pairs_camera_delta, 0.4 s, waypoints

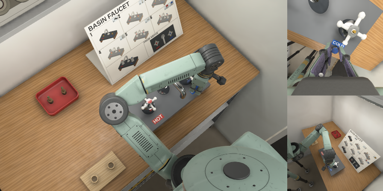R 211 -33 1331, -4 38 92, 41 -83 36, 21. Base. Camera 1328, 5 -38 -92

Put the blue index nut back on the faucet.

position x=-10 y=-37 z=-39 rotation rx=+2.5 ry=-19.7 rz=-47.5 grip=-11 | base forward=-1 left=+0 turn_left=+0.0
